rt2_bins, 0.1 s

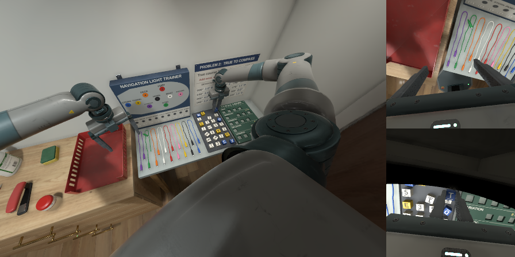R 496 -632 63, 0 0 -100, -38 -92 0, 25. L 560 -21 222, 0 0 -100, 0 -100 0, 128. Base. Camera 110 -52 750, 43 -39 -81, -67 -74 0

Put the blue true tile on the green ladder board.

0 120 118 127 128 128 127 255 128 128 128 128 128 128 0 128 128 128
